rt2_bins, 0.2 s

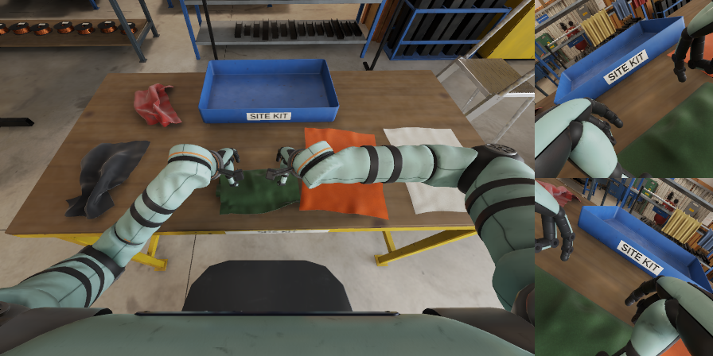R 411 -32 77, -1 27 -96, 100 2 0, 44, tips 13 1 100, 12 79 102, 5 36 62. L 408 85 77, 0 -27 -96, -100 -1 0, 44, tips 13 -1 100, 13 -79 102, 5 -37 62. Base. Head 0 55. Camera 99 0 556, 52 0 -86, 0 -100 0

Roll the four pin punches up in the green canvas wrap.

0 128 128 128 128 128 128 109 128 126 130 128 129 130 128 128 128 128 128 128 128 128 128 109 128 130 130 128 126 130 128 128 128 128 128 128 128 128
